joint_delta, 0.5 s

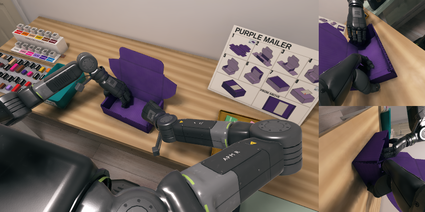R joints 80 43 -124 114 -9 -33 39, 437 -102 28, 65 -8 -75, 12 99 0, 15, tips 15 33 122, 21 62 123, 4 64 123, -12 65 122, -27 68 110. L joints 35 24 -39 87 67 -81 -54, 441 88 18, 0 4 -100, -3 100 4, 50, tips 15 -12 125, 22 -77 125, 4 -77 125, -12 -74 122, -27 -76 109. Torso joints 334. Base. Camera 9 -253 754, 54 18 -83, 33 -94 2

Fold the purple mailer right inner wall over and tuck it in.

R418517551497331429493511t499494502i500505502m500503503r500503500l499501500 L497499491493484505499499t500498500i499497500m500499501r500500500l500500500 B500500500
